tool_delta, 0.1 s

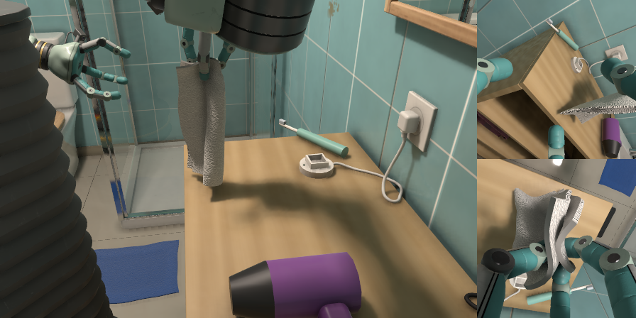R -64 215 674, -12 99 6, 4 -5 100, 7, tips 0 -9 147, 10 6 147, -9 11 146. L -277 283 855, 94 33 8, 33 -94 2, 89, tips 0 53 147, 46 -26 147, -45 -27 147. Camera 1288, -1 51 86, 100 2 0

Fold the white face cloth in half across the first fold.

R546510499503508513535t500534474i462477461m534474464 L500500500500500500501t500500500i500500500m500500500
